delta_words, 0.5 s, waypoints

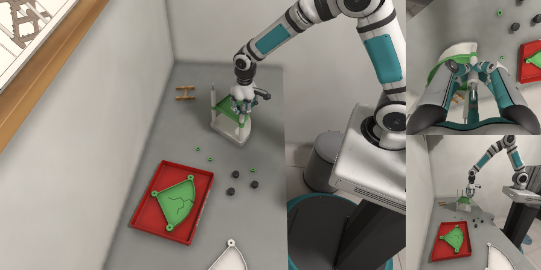R 116 884 868, 0 100 0, -100 0 -1, 14, tips 0 -16 146, 14 -5 146, 9 12 145, -9 12 146, -14 -5 146. Base. Camera 1110, -4 77 64, 100 5 0

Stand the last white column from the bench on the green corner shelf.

R down 8 tipaway 0 close 14t500509495i490504494m495491494r505488493l511504493 B500500500
